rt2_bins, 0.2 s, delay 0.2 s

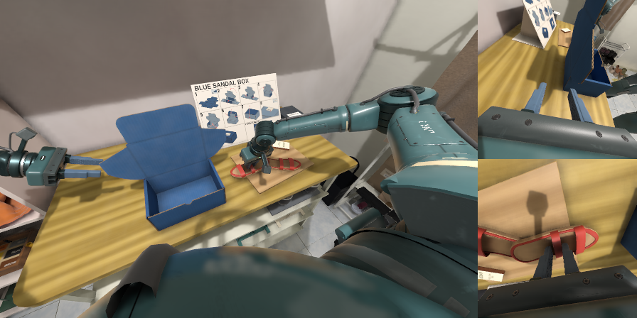R 487 -268 43, 32 1 -95, -4 100 0, 20. L 583 223 158, 0 -86 -50, -100 -1 2, 44. Base. Head -25 45. Camera 103 -34 523, 64 -30 -71, -42 -91 0

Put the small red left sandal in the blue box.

0 128 128 132 128 128 128 239 128 128 128 128 128 128 154 128 128 128 128 128
